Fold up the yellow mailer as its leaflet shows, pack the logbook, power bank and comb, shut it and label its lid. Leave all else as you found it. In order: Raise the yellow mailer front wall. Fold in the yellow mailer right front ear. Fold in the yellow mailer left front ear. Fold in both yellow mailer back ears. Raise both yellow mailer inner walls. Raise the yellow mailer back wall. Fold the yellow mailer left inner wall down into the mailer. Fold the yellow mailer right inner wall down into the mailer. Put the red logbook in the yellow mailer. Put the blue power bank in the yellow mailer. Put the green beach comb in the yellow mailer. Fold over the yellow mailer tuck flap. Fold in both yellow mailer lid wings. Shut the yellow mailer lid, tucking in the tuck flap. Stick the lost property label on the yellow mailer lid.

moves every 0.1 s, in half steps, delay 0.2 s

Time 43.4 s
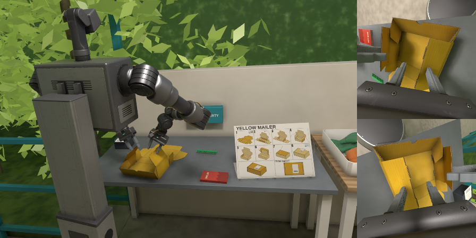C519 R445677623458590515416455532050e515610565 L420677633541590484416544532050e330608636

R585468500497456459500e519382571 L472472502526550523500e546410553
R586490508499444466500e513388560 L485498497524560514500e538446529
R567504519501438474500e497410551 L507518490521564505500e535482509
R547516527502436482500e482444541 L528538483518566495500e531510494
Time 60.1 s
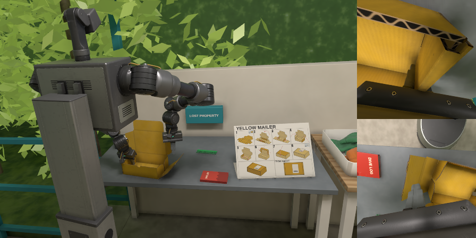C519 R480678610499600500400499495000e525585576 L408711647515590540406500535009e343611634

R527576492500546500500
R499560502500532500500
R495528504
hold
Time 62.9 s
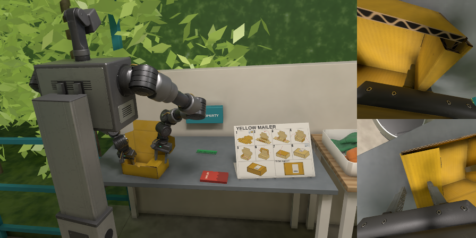C519 R457695620485598513408481535054e512602576 L407711647515590540406500535009e343611634

R520550521529504464500
R525550520530504470500e470526494
R530538516527502478500e487514494
R529520510522502486462
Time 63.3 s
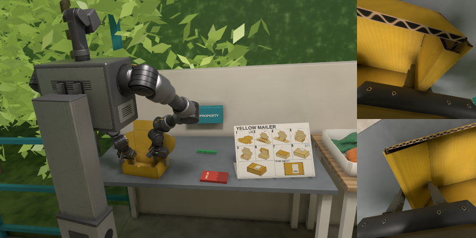C519 R457703624506596528407495535054e504608577 L407711647515590540406500535009e343611634

R522502507515500493500
R511492502507500497460
R509490501
hold
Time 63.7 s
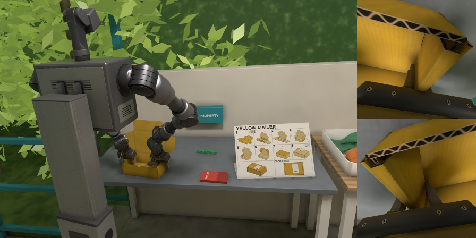C519 R461708627516589542407500536035e503610576 L408711647515590540406500535009e344611634

hold
R496502502
R496508502
R497514501
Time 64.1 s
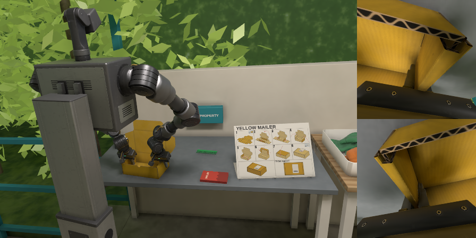C519 R463707626516589543407500536009e504609576 L408711647515590540406500535009e343611634

R499520502
R499526502
R497528501
R498526499
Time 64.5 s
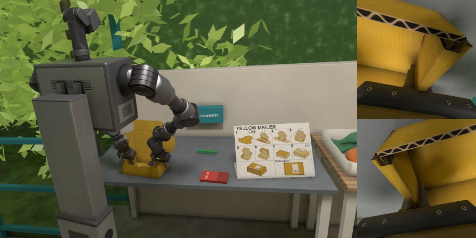C519 R463708627517589543407500536010e504610576 L408711647515590540406500535009e343611634

R498526499
R498530499
R499534502
R499538502
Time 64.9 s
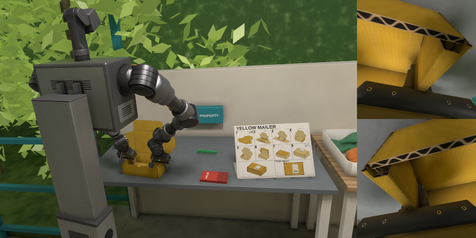C519 R463710627516589542407500536010e503611576 L407711647515590540406500535009e344611634

hold
hold
hold
R501516503 L502502504
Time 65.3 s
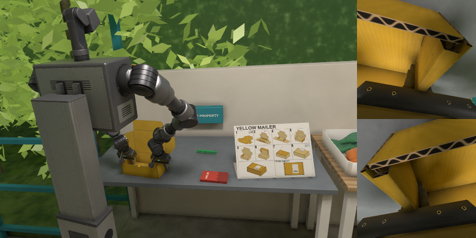C519 R463711626516590541407500536010e502611576 L407711647515590540406500535009e344611634

R501500503506500499522e502496504 L504498505504502498523
R499496504
R499496504
L499502502
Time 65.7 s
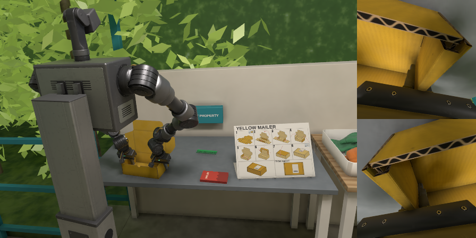C519 R463711626516590540407500536010e503611576 L407711647515590540406500535010e343611634

hold
hold
R499496497498500499500 L498496499499502502500
R495462489482496505500 L496460488483506508500
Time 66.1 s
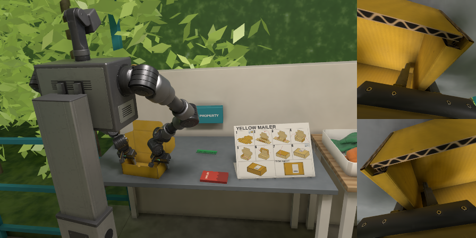C519 R462710627516589542407500536032e503610576 L408710648516590541407500536032e343610635

R490422479466492511500e523464516 L495416479465510515500e497460529
R491390477455488516500e523444533 L493384476455512520500e512440542
R497388466452484513540e518434541 L489382473454512522500e530432545
R520404453456472508540e532434527 L490402476460508519500e531440536
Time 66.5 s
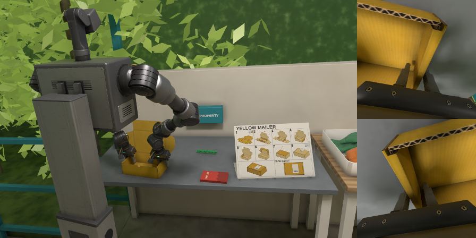C519 R461703625512594533406500534032e505608577 L407703646513594531408500539032e342607637

R544426436465458505540e553428512 L491428482471506514500e528446529
R569460424477446501540e575440483 L493460488483504510500
R585484418488438499540
R595502422494436498537
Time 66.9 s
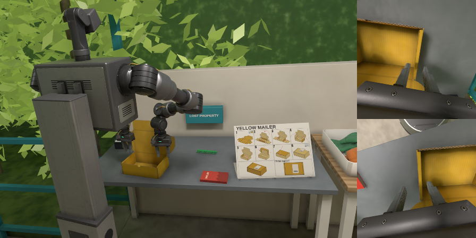C519 R464685617502600508401501516059e512595582 L405684641503600506411500545032e346596644

R601504431496434499500
R603506442496434499500
R607504450498432499500
R611506462498432499500
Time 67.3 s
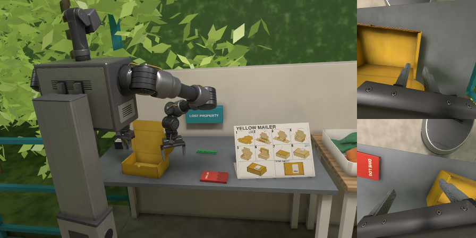C519 R481683602501600503403502475110e528589571 L405682641501600503411499546032e348594645

R615506474498432499500
R617506485497434501500
R617504493498436499500
R618504501500436500500
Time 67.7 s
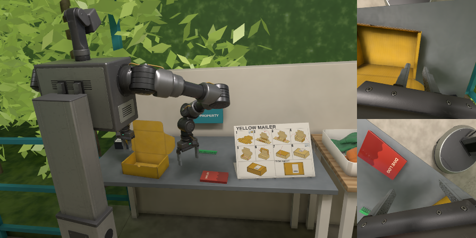C519 R503684594500600502424501435110e540583557 L405682641501600503411499546032e348594645

R615504506500438500500
R595504507500450500500 L500500500
R566502506498464499500
R535502502498480499500
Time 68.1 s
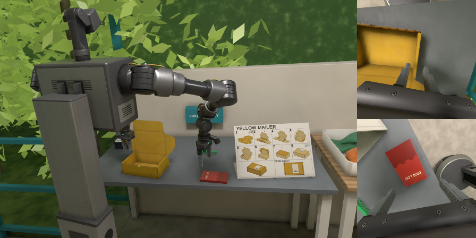C519 R525685593500600501458500409110e546578549 L405682641501600503411499546032e348594645

hold
hold
hold
hold
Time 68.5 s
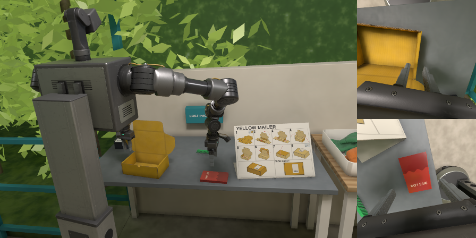C519 R534686594500600500474500403110e547576548 L405682641501600503411499546032e348594645

hold
hold
L498500496
hold
hold
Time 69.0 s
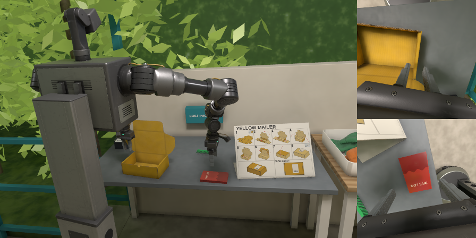C519 R534686594500600500474500403110e547576548 L405682641501600503411499546032e348594645

hold
R500544500e487522513
R500590500e471552524
R499620497e458574529
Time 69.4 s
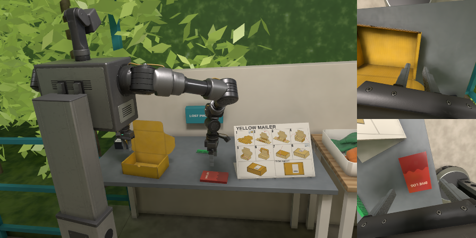C519 R534686594500600500474500404110e547576548 L405682640501600503411499546032e348594645

R500614500e454576524
R498586499501500498500e462558517
R498554499
R500524500
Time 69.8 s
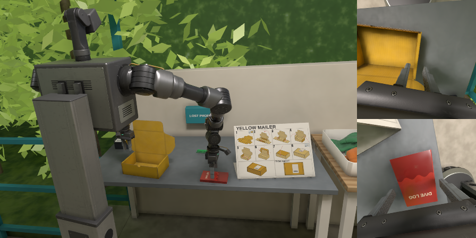C519 R534707594500600500474499404110e540588554 L405682640501600503411499546032e348594645

R501514498
R500506500
hold
hold
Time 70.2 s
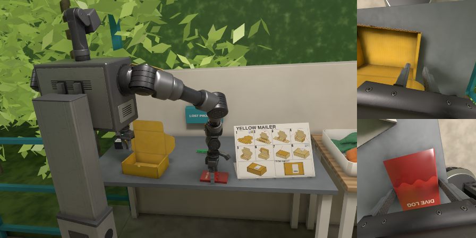C519 R534712594500600500474500404110e536594555 L405682640501600503411499546032e348594645

R500500500500500500460
R500500500500500500460
R500500500500500500460
R500500500500500500460
R500500500500500500490
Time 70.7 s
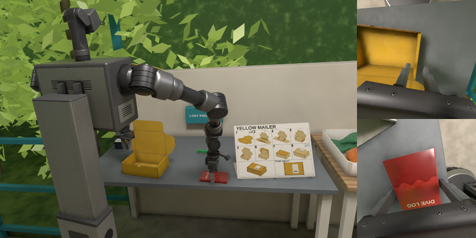C519 R534713594500600500474500404104e536594555 L405682640501600503411499546032e348594645

R500500500500500500490
R500500500500500500490
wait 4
R496452499 L471462507503510499500e473456522
R486410500 L441426515506520499500e449408543
R455396506502502501500 L420400521506526499500e433376549
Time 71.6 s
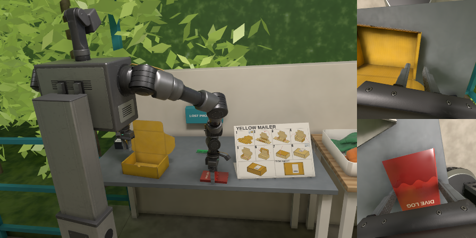C519 R534713594500600500474500404099e536594555 L405682640501600503411499546032e348594645

R415422505 L415402517504528501500e434376537
R389446509500504500500 L417402518504528501500e428386524
R380462512 L420404521504528501500e423390513
R377470510 L420404521504526501500e421394502
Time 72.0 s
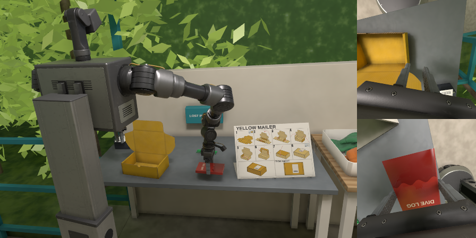C519 R526697594500600501473501404099e542584553 L392666643502600507419498558032e337574653

R377470510499502502500 L422402519504526501500e412400493
R375468509499504502500 L420402518506528502500e406410482
R376468507 L423406517506528502500e409410474
R378468509500502500500 L437422515504522501500e427426472
